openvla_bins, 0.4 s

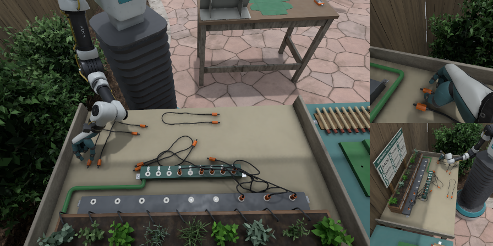R -411 145 795, 3 93 36, -100 2 6, 15, tips 15 26 124, 15 68 125, 6 43 74, -10 40 66, -22 39 59. Base. Camera 758, -4 -56 -83

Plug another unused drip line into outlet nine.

129 135 137 128 128 128 40 128 128 128 128 128 128 128 128 128 128 128 128 128 128 128 128 128 128
